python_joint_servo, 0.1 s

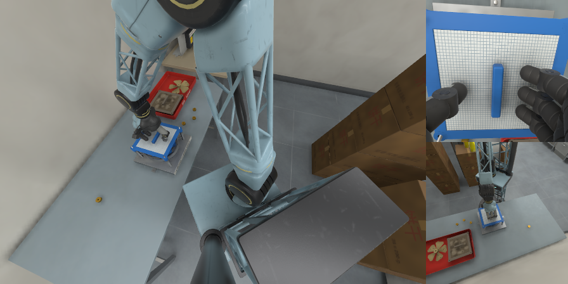R joints -24 14 9 127 -2 35 -13, 485 275 174, 4 5 -100, 68 73 7, 68, tips 0 -52 174, 30 38 178, 0 39 178, -30 39 177. Torso joints 490. Camera 0 175 804, 44 -21 -87, -43 -90 0
arm.servo_j([-0.419, 0.253, 0.160, 2.216, -0.032, 0.609, -0.220])
arm.gripper.move(0.068)
arm.move_thumb(0.000, -0.052, 0.174)
arm.move_index(0.030, 0.038, 0.178)
arm.move_middle(0.000, 0.039, 0.178)
arm.move_ring(-0.030, 0.039, 0.177)
torso.move(0.490)

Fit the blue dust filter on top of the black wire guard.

arm.servo_j([-0.390, 0.209, 0.160, 2.196, -0.015, 0.671, -0.256])
arm.gripper.move(0.065)
arm.move_thumb(0.000, -0.047, 0.175)
arm.move_ring(-0.030, 0.039, 0.178)
